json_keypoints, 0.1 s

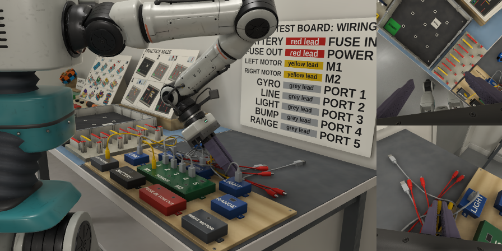R 137 -527 20, -22 -60 -77, -94 34 0, 10. L 439 -43 330, 0 0 -100, 0 -100 0, 128. Base. Camera -709 -447 364, 97 4 -25, 4 -100 0
{"right": {"points": [162.5, -454.8, 111.8, 150.9, -532.5, 19.9, 122.3, -522.2, 19.8]}, "left": {"points": [438.8, -42.5, 450.1, 439.0, -116.6, 330.2, 438.7, 31.4, 330.1]}, "base": [0.0, 0.0, 0.000]}

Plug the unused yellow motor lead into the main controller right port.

{"right": {"points": [162.4, -455.2, 113.9, 145.9, -530.6, 21.5, 127.1, -523.9, 21.5]}, "left": {"points": [438.8, -42.7, 450.1, 439.0, -116.7, 330.2, 438.8, 31.3, 330.1]}}
